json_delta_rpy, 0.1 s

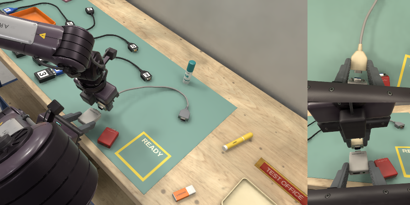R 588 12 58, 88 15 -46, 17 -99 0, 41. L 670 27 60, 33 7 -94, 18 -98 -1, 33. Camera 317 -389 684, 56 38 -74, 68 -71 15

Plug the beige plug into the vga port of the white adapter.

{"right": {"grip": 0.28}, "left": {"position": {"x": -0.9, "y": 0.1, "z": -0.4}, "grip": 0.00}}
